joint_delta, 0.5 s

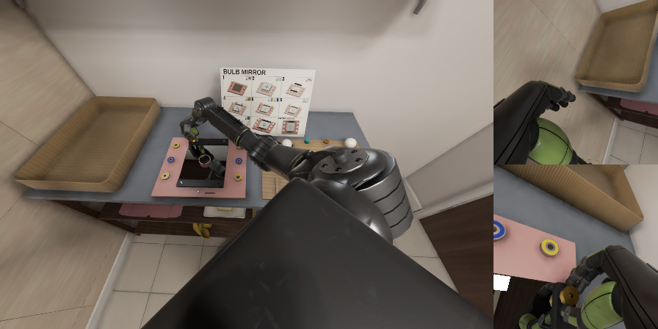R joints 44 19 -18 59 38 -62 -19, 653 -249 44, 2 0 -100, 93 37 2, 22, tips 15 27 125, 24 65 126, 6 63 126, -10 40 66, -22 39 60. L joints 114 62 -73 111 87 -97 48, 442 274 450, 0 0 -100, -100 0 0, 96, tips 15 12 123, 21 -106 124, 4 -106 125, -13 -107 122, -28 -104 102. Torso joints 460. Base. Head -44 55. Camera 76 -49 618, 41 -40 -82, -69 -72 0

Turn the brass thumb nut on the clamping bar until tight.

R466473504568317482761481t503529489i498485495m499486492r500500495l502500496 B500500500 E501500
